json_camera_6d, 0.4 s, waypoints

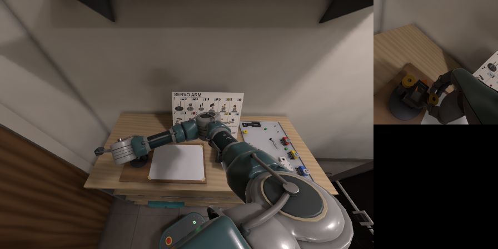R -238 137 641, -1 64 77, -5 -77 64, 19, tips 15 30 124, 24 63 125, 6 63 125, -10 42 56, -22 41 51. Base. Head -29 50. Camera 702, 0 -64 -77
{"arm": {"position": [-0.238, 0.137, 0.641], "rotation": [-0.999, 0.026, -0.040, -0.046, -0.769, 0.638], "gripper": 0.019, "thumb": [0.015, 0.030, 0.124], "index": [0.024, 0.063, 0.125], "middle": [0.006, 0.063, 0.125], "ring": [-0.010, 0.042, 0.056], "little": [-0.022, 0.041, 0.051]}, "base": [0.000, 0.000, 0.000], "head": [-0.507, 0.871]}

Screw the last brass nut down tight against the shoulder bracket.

{"arm": {"position": [-0.240, 0.136, 0.641], "rotation": [-0.936, -0.274, 0.222, 0.352, -0.719, 0.599], "gripper": 0.004, "thumb": [0.017, 0.043, 0.120], "index": [0.023, 0.057, 0.123], "middle": [0.006, 0.058, 0.122], "ring": [-0.010, 0.042, 0.057], "little": [-0.021, 0.041, 0.052]}, "base": [0.000, 0.000, 0.000], "head": [-0.506, 0.872]}
